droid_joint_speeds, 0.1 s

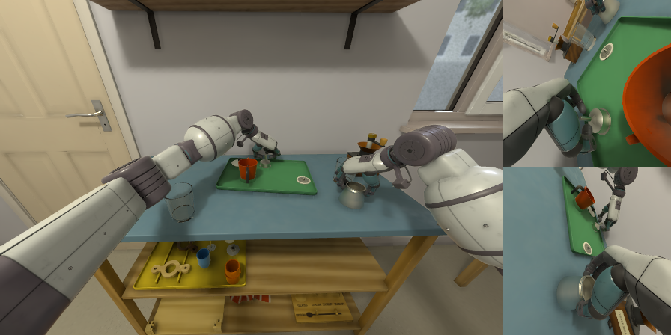R joints 87 38 -32 104 54 -83 -25, 836 -208 951, 34 -23 -91, 55 83 0, 54, tips 22 20 153, 34 95 154, 9 94 154. L joints 113 26 -63 53 88 -61 -67, 1050 157 930, 44 9 -89, -22 98 0, 16, tips 24 -33 133, 26 -83 135, 9 -54 93. Torso joints 326. Camera 254 23 1303, 85 22 -47, 25 -97 0

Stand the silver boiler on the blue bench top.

[0.00, 0.00, 0.00, 0.00, 0.00, 0.00, 0.00, 0.66, 0.000, -0.090, 0.020, 0.010, 0.050, 0.010, 0.000, 0.050, 0.020, 0.00, 0.00, 0.00, 0.00, 0.00, 0.00, 0.00, 0.91, 0.000, -0.040, 0.000, 0.000, 0.030, 0.000, 0.000, 0.000, 0.000, 0.000]
